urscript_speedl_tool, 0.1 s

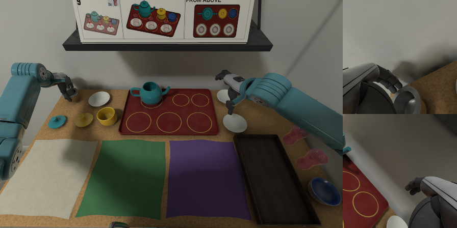R 204 419 420, -5 97 25, -16 -26 95, 96, tips 15 -31 112, 21 124 112, 4 125 113. L -473 487 508, -2 100 4, 34 5 -94, 73, tips 15 -3 124, 21 -90 125, 4 -91 125. Base. Head 0 52. Camera 531, 0 79 61, 100 0 0

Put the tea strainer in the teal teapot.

speedl(in_tool([0.000, 0.000, 0.000, 0.00, 0.00, 0.00]), a=5) # right
rq_move(0) # right
set_thumb([0.000, 0.000, 0.000]) # right
set_index([0.000, 0.000, 0.000]) # right
set_middle([0.000, 0.000, 0.000]) # right
speedl(in_tool([0.000, 0.000, 0.000, 0.00, 0.00, 0.00]), a=5) # left
rq_move(111) # left
set_thumb([0.000, 0.000, 0.000]) # left
set_index([0.000, 0.000, 0.000]) # left
set_middle([0.000, 0.000, 0.000]) # left
set_base([0.000, 0.000, 0.00])
set_head([0.00, 0.00])
